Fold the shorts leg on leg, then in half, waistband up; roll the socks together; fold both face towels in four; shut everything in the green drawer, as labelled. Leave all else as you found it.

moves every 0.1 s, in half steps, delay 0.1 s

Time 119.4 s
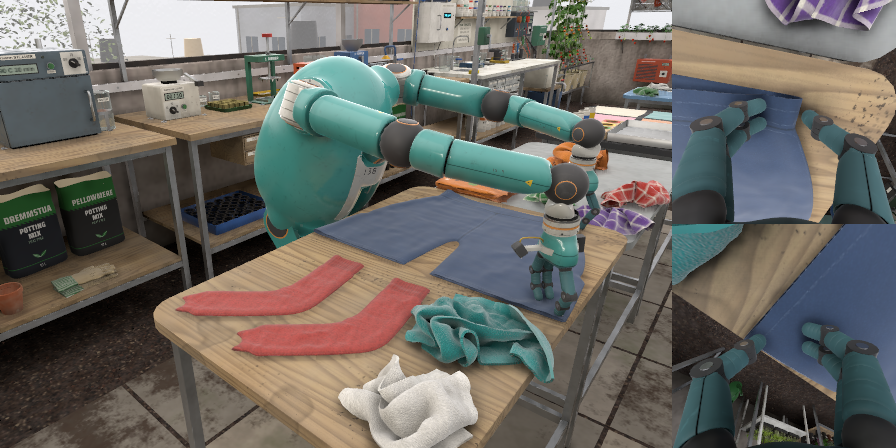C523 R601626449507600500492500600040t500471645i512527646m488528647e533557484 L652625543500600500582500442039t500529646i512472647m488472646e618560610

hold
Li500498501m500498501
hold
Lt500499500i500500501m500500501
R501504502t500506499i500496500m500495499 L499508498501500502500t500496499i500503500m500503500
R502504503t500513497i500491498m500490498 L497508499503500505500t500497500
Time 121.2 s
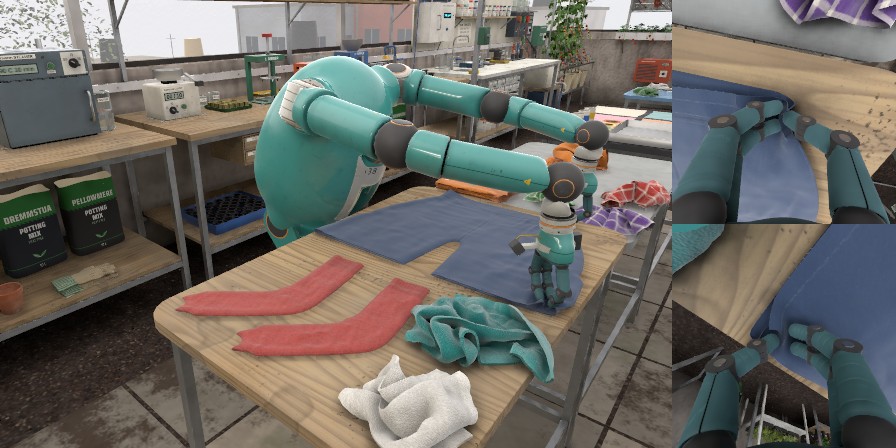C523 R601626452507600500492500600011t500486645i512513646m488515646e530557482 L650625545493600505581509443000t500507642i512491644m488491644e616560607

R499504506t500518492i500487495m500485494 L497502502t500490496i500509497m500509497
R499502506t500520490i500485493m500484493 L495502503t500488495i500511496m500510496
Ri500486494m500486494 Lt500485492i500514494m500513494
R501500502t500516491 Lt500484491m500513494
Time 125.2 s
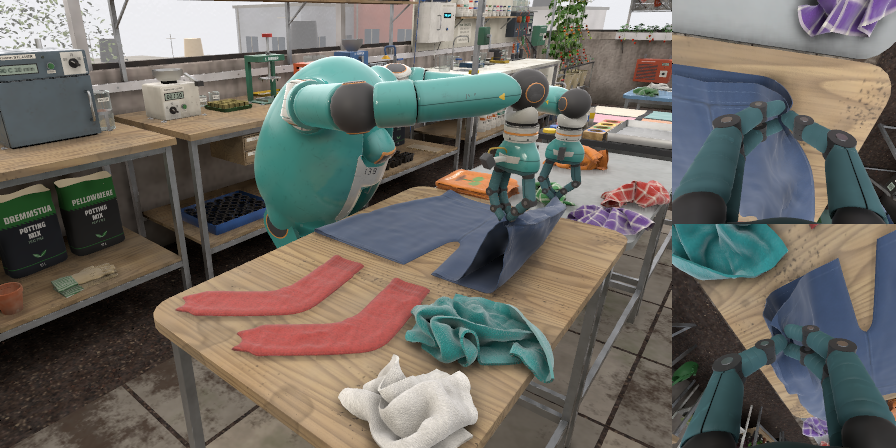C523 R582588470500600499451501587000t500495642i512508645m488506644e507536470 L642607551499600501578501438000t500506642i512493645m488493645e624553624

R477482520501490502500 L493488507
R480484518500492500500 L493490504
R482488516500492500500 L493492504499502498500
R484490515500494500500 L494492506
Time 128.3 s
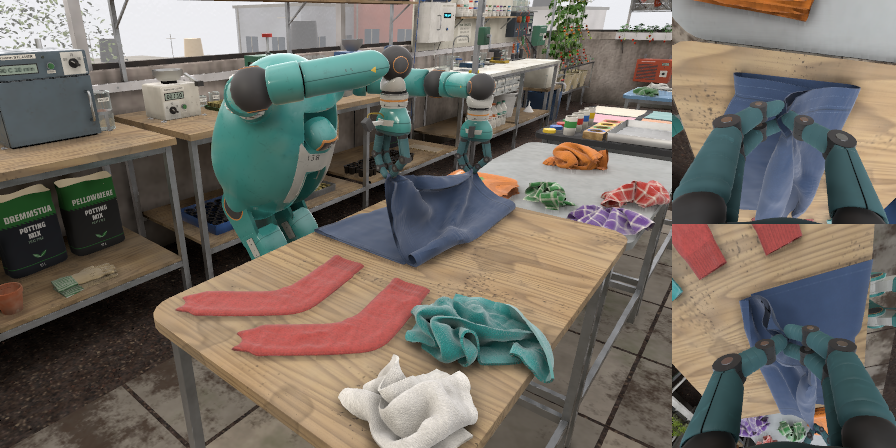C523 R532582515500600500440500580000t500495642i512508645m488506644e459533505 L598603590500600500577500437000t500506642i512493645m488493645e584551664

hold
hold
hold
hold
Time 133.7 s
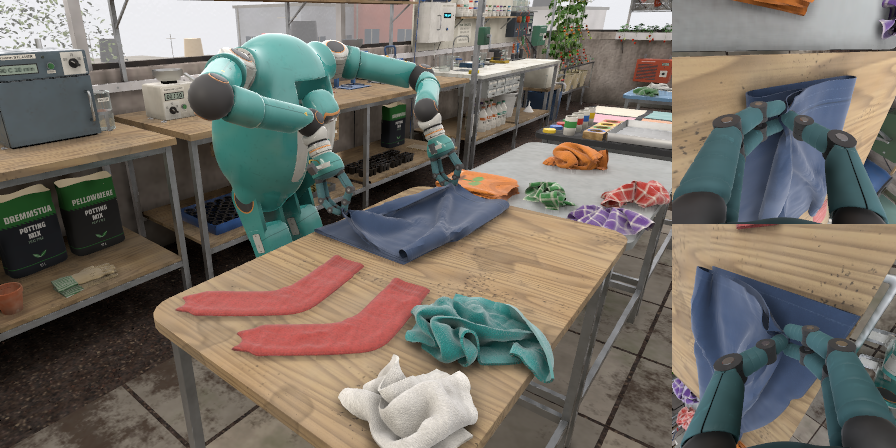C523 R502614541535587465416546529000t500496642i512508645m488506644e436539508 L586617601535587465559450436000t500506642i512493645m488493645e575551696

R493520507492494498500 L493510504495502496500
R494518506493494497500 L493508504495500496500
R493516504493496497500 L496508505497500495500
R492514505494496499500e507512503 L498510504497502495500
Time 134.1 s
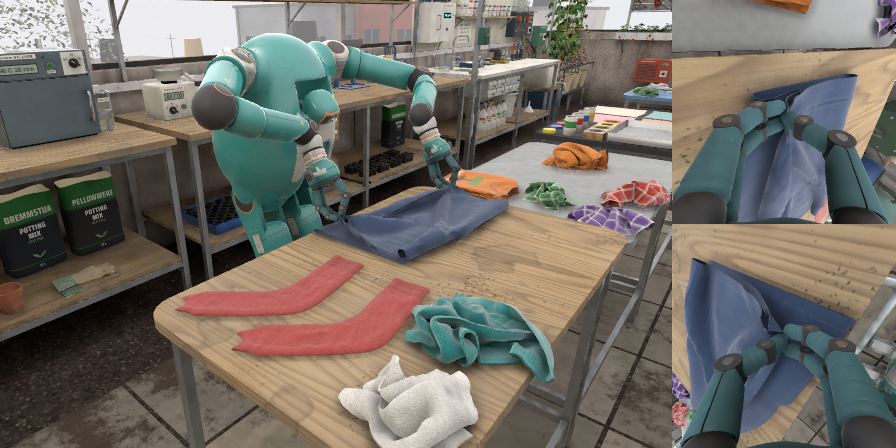C523 R500619542539584462416549523000t500496642i512508645m488506644e437544509 L585619602538584462557446438000t500506642i512493645m488493645e574553698

R495512503494496499500e507508503 L497508502
R497510502494496499500 L497506502498500497500
R497510502496498498500 L497504502498500497500
R497508502
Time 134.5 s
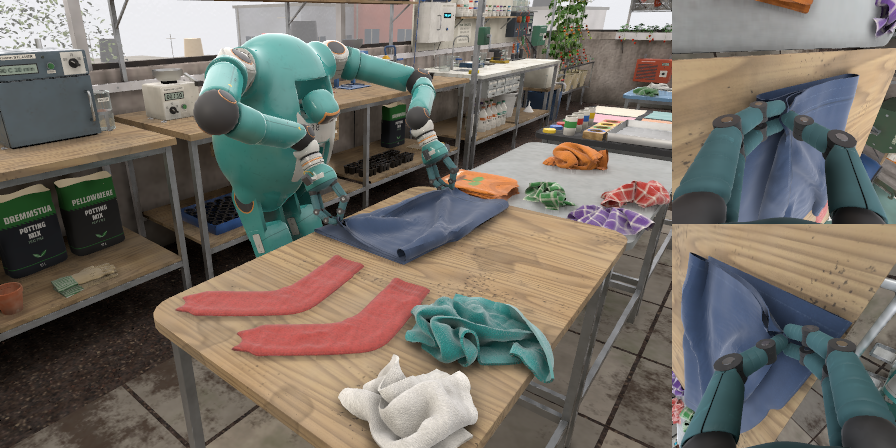C523 R499621543541582460416551518000t500496642i512508645m488506644e437546509 L584620603540582460555443439000t500506642i512493645m488493645e574555699

hold
hold
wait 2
R498498501501500502500
R496498501502500503500 L499500503
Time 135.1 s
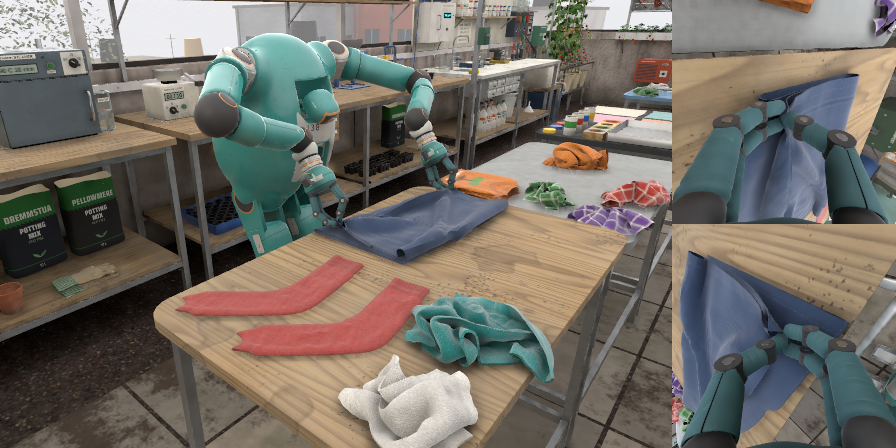C523 R499622543541582460416551518000t500496642i512508645m488506644e437546509 L584620603541582459554443439000t500506642i512493645m488493645e574555699

R493498500503500505500
R489498502507500507500 L499500503
R488498503508500509500 L498498504
R485498503509500511500
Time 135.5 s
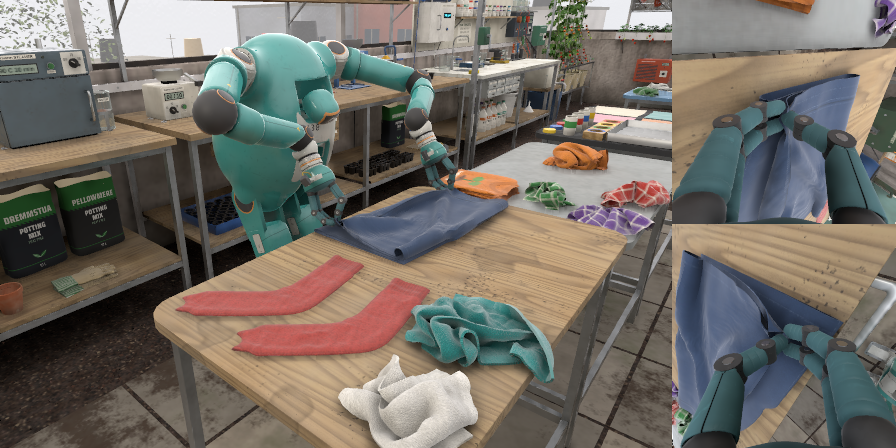C523 R497622544537585463414547520000t500496642i512508645m488506644e436544509 L584620603541582459554443439000t500506642i512493645m488493645e573555699

R482498502512500511500 L498498504
R482498502513500513500 L498498504
R482498502510500512500 L498496504
R484496501509500511500 L499498506
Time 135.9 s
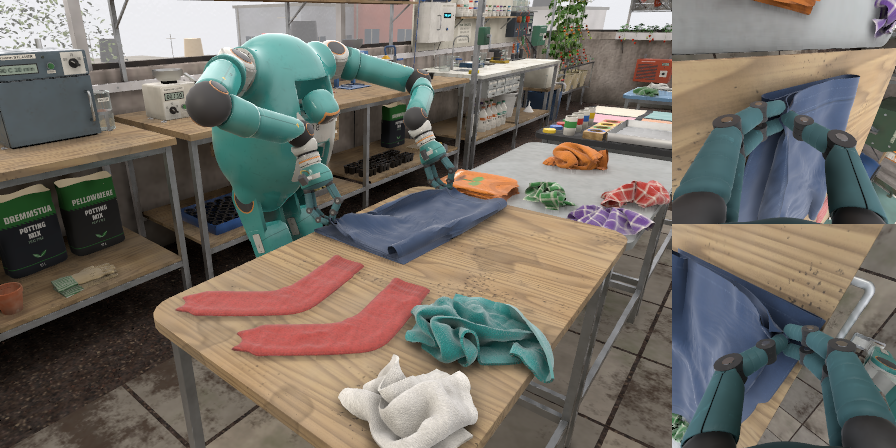C523 R493621545530591471410537524000t500496642i512508645m488505644e433539508 L583620604540582459554443439000t500506642i512493645m488493645e573554700

R487496502508500509500
R489498502508500509500 L501498504
R490500499506500506500
R492500498503500505500
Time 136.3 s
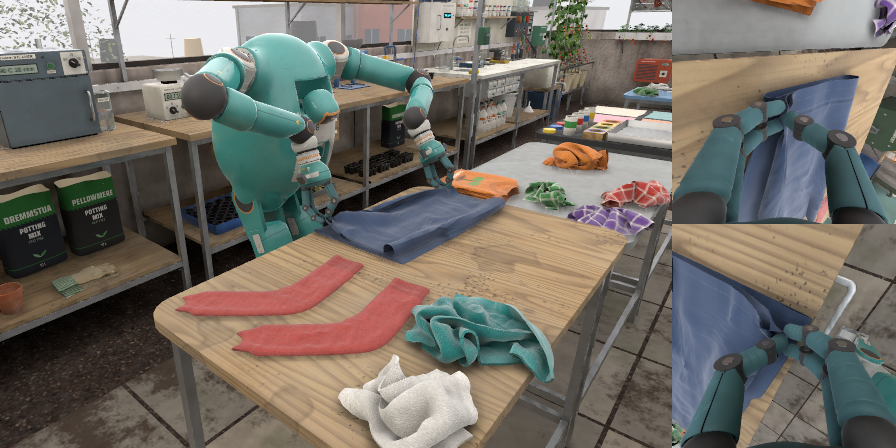C523 R491621545524594477408530526000t500496642i512508645m488505644e431536508 L583619605540582459554443439000t500506642i512493645m488493645e573554701

R494500499502500503500 L501500502
hold
hold
hold
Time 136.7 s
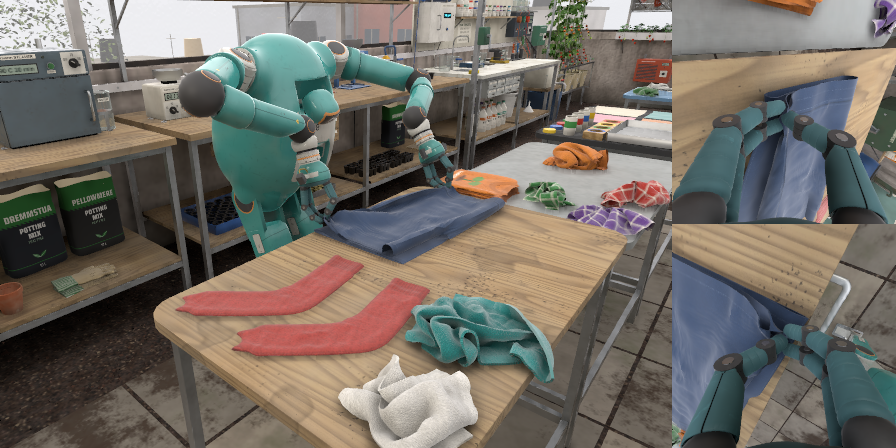C523 R490621545523595478408528526000t500496642i512508645m488505644e431536508 L583619605540582459554443439000t500506642i512493645m488493645e573554701

hold
Lt500485492i500513494m500513494
Rt500512494i500488495m500491496 L503500501503500501500t500488494i500510495m500510495
R496500501501500502500t500501500i500497499m500499500 L503500501504500502500t500490495i500509496m500509496
Rt500492503i500504501m500506502 L503498501t500493498i500506498m500506498
R497500499501500502500t500489503i500507501m500509502 L501498502502500503500t500503501i500498500m500499500
R499498498502500503500t500489502i500509502m500510502 L501496502502500503500t500509503i500493502m500494502
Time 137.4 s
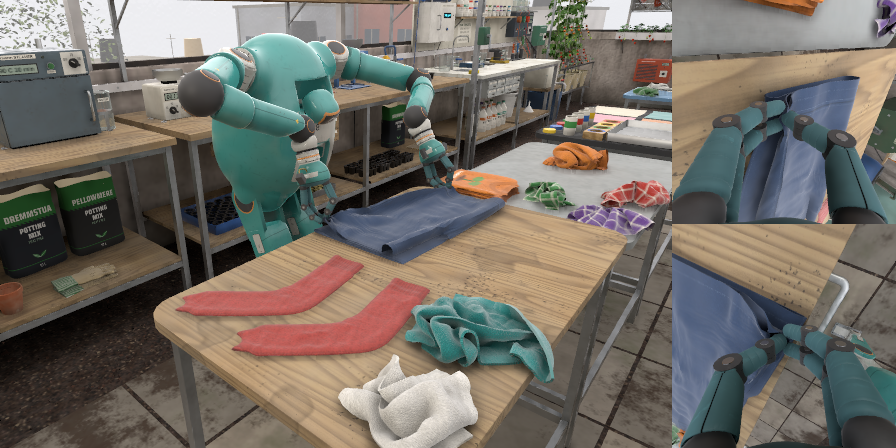C523 R490621546522595479407527526000t500491644i512508646m488508645e431535508 L583619605539583461555445438000t500506643i512493645m488492645e574553700

R500496500t500494501i500505501m500506501 L500494500502500503500t500510503i500492502m500493502
R500494500502500503500t500495500i500505500m500505500 L497494499505500504500t500512502i500491501m500490501
R500494500502502503500i500504500 L497492499506500506500t500506501i500495500m500495500e506484491
R502492499505504504500t500495500i500506500m500505500 L498490501507500507500t500507500i500494500m500494500e506480491
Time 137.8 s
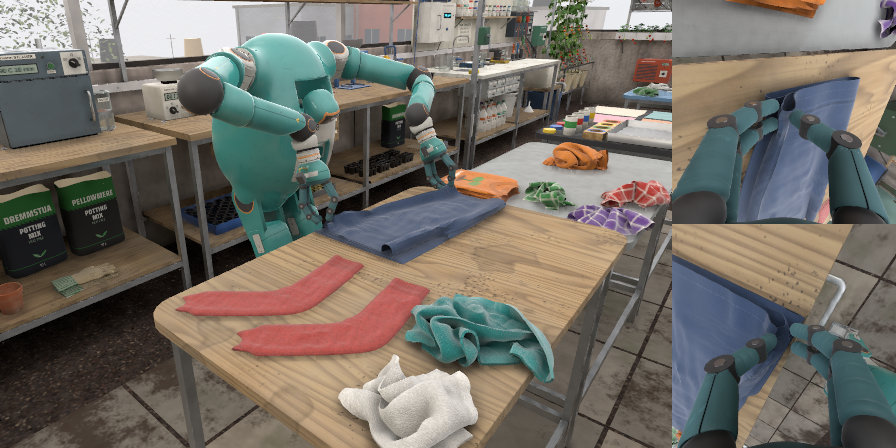C523 R490620546520596481407524527017t500482646i512516647m488516647e431534508 L583618605537585463557448436016t500517646i512484647m488484647e575551699

R502488499506506506500t500497500i500504500 L498486504508500509500t500503500i500496500e506478491
R501478497509510506500t500494500i500506500m500506500 L498478504510500512500t500506500i500493500m500494500
R497472495510512508500t500497500i500503500m500504500 L499472506512500514500t500503500i500496500m500496500
R496468493509512506500t500494500i500506500m500506500 L497462507512500514500t500506500i500494500m500494500
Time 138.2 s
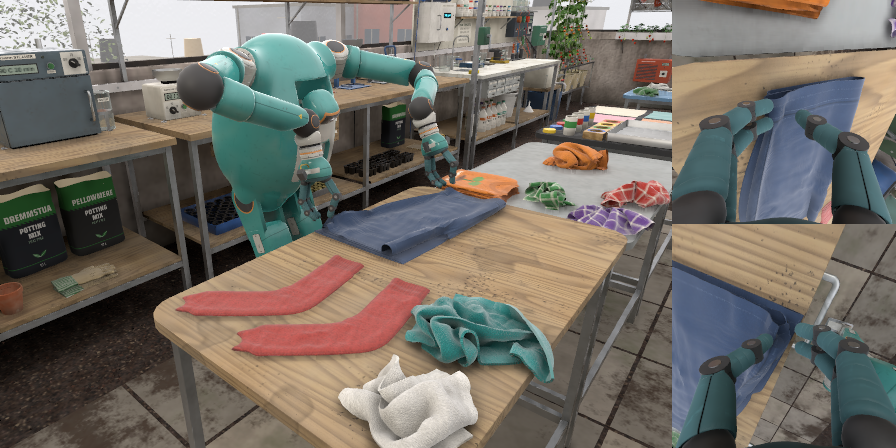C523 R490616545515598485408519534027t500477646i512522647m488521647e430530508 L582614606530590470560457433028t500523646i512478647m488479647e576546697

R496464493509512506500t500497500i500503500m500504500 L496460508513500513500t500503500i500497500m500496500
R496462491509512506500t500494500i500506500m500506500 L497458507512500511500t500506500i500494500m500494500
R495462492509510506500t500497500i500503500m500503500 L498460508509500511500t500503500i500497500m500497500
R496466493508508504500t500495500i500505500m500505500 L498464508508500509500t500505500i500495500m500495500
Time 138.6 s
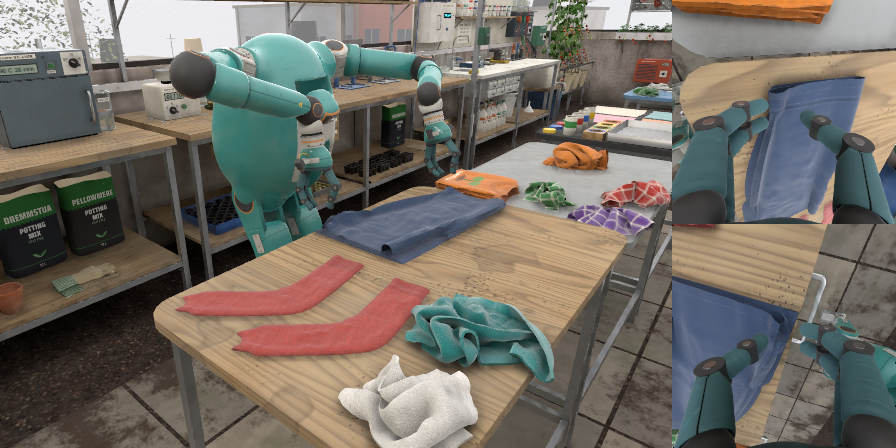C523 R488608544509599491411512543038t500472646i512527647m488527647e426524508 L581606608522595478563469429038t500528646i512473647m488473647e577540696

R496468493505508504500 L498466508507500507500
R497472492505506504500t500496500i500504500m500504500 L499470506506500506500t500504500i500496500m500496500
R497476495505504504500t500497500i500503500m500503500 L498476504506500506500t500503500i500497500m500497500
R498480497504504502500 L498478504505500504500
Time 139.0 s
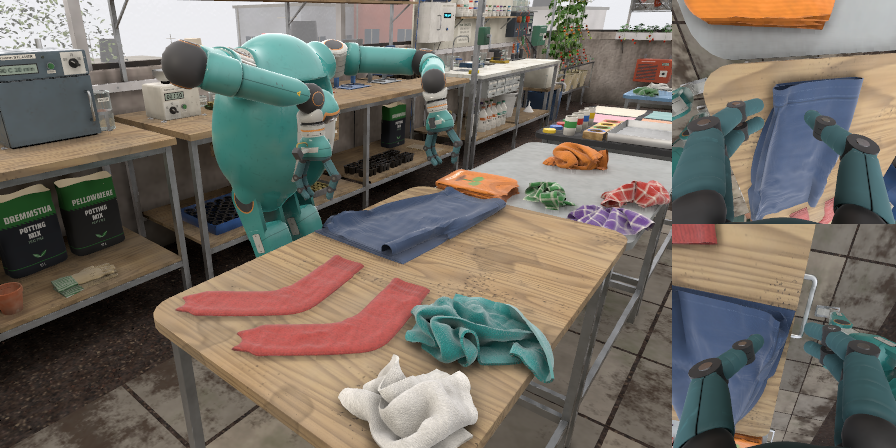C523 R487602542506600495413507548047t500468646i512531647m488531647e423520509 L581599610517597483565476428047t500533646i512469647m488469647e577536695

R498484497501504502500 L499482503502500503500
R501492497501502502500i500501500 L499490503
R502498499
R500500500
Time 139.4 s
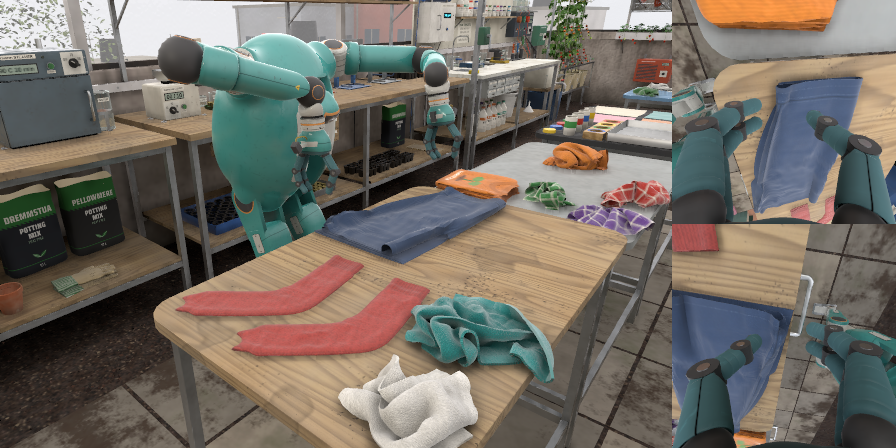C523 R487599542504600496413506550049t500466646i512532647m488533647e423519509 L581596611515598485565479427049t500534646i512468647m488467647e577534695

hold
B501500499
B506496491
B516490477
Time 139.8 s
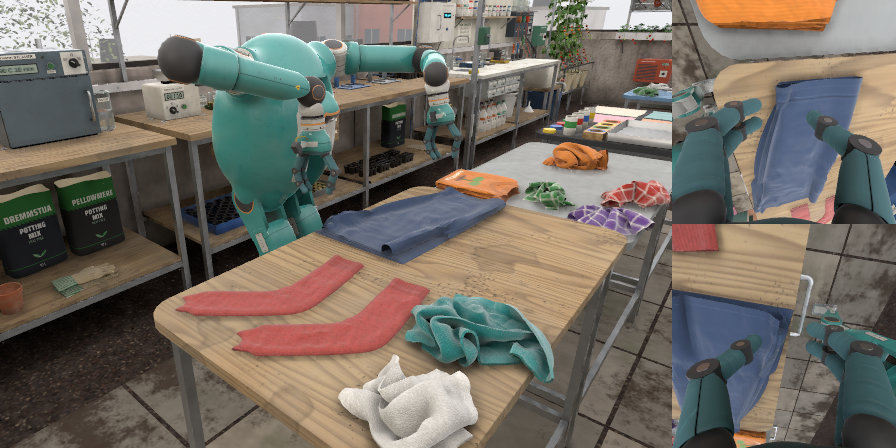C523 R486599541504600496414506551049t500466646i512533647m488533647e422519509 L581596609515598484564478427049t500534646i512468647m488467647e578534693

B526483461
L503502490503500500500 B535476448
B542471438
B545468432
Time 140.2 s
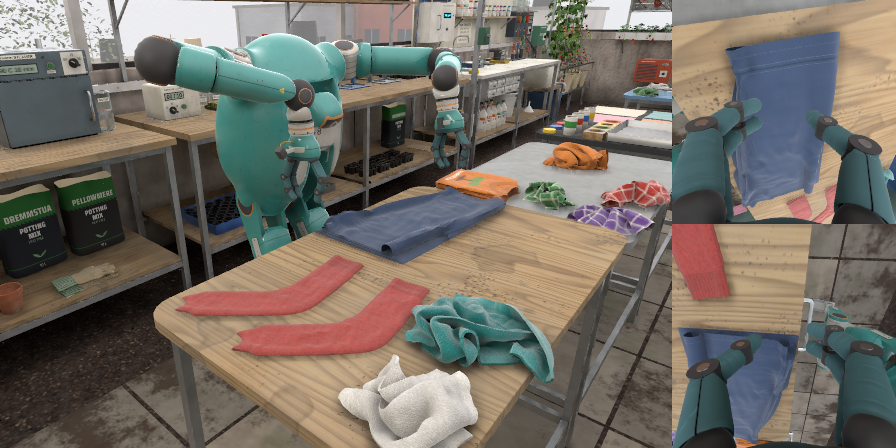C523 R477599521503600495422506563049t500466646i512533647m488533647e409519499 L581596575512598483553479418049t500534646i512468647m488467647e591534658

B544469432
B542470436
B537474444
B529480455
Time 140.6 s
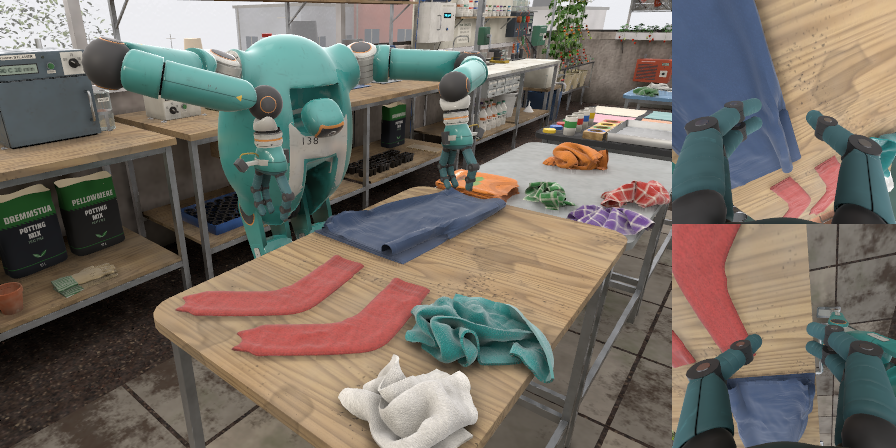C523 R461599498503600495436505577049t500466646i512533647m488533647e389519490 L573596530509598481536479409050t500534646i512468647m488467647e598534610

B519487469
L500498507 B508494486
hold
hold
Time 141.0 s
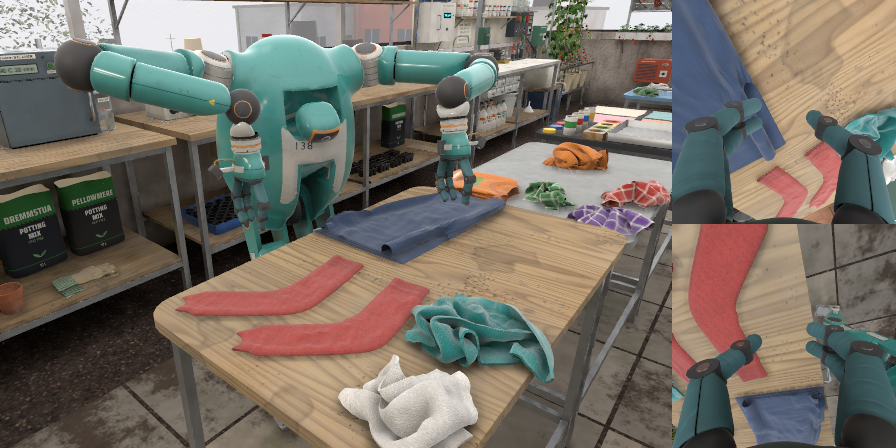C523 R455599492502600495441505580049t500466646i512533647m488533647e383519489 L568596518508598481530479407050t500534646i512468647m488467647e599534596

hold
hold
hold
hold
